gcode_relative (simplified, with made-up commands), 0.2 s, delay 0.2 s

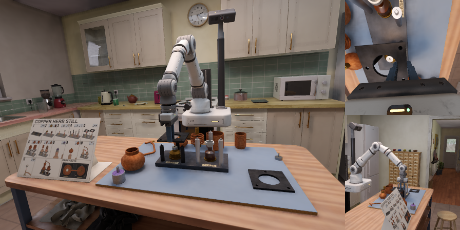R 658 -45 143, 0 0 -100, 100 2 0, 25. Base. Camera 1360 196 402, -93 -30 -20, -29 95 -7

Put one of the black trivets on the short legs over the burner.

G91 G1 X-0.3 Y-0.2 Z-1.0 A0.0 B0.0 C0.0 S15.1
